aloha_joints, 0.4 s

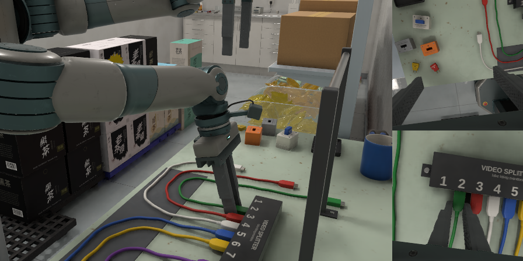R joints 85 0 -98 74 -108 77 -102, 686 108 836, 26 0 -97, 0 -100 0, 19. L joints 97 56 -70 96 -83 115 -137, 584 398 1118, 0 0 -100, 0 -100 0, 128. Torso joints 672. Camera 876 -518 1256, -37 85 -36, 91 41 1
[1.698, 0.973, -1.219, 1.673, -1.444, 2.014, -2.399, 1.00, 1.476, 0.000, -1.704, 1.298, -1.890, 1.351, -1.785, 0.15, 0.672]

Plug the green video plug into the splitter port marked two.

[1.699, 0.973, -1.219, 1.676, -1.443, 2.015, -2.395, 1.00, 1.478, 0.001, -1.705, 1.305, -1.897, 1.350, -1.769, 0.26, 0.672]
